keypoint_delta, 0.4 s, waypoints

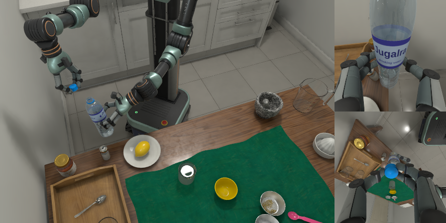R -353 708 654, 18 97 -15, 40 7 91, 20, tips 0 -18 145, 12 20 145, -12 19 146. L -277 881 631, -84 42 -34, -30 16 94, 48, tips 0 32 144, 12 -32 146, -12 -33 146. Camera 1800, 0 79 61, 100 -1 0

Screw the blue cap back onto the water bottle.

R500500500506501514494499487t500529485i500476490m500476488 L465495500506503495491504522t500468487i500526493m500526493
